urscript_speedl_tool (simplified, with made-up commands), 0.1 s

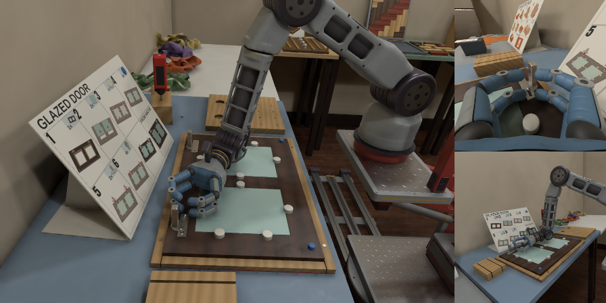R -68 485 544, -40 14 -90, -91 0 41, 14, tips 18 -15 131, 18 15 131, -18 15 130, -18 -14 130. Base. Camera 1356, 3 53 85, 100 -5 0

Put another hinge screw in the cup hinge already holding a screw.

speedl(in_tool([0.000, 0.000, 0.000, 0.00, 0.00, 0.00]), a=5)
rq_move(224)
set_thumb([0.000, 0.000, 0.000])
set_index([0.000, 0.000, 0.000])
set_middle([0.000, 0.000, 0.000])
set_ring([0.000, 0.000, 0.000])
set_base([0.000, 0.000, 0.00])
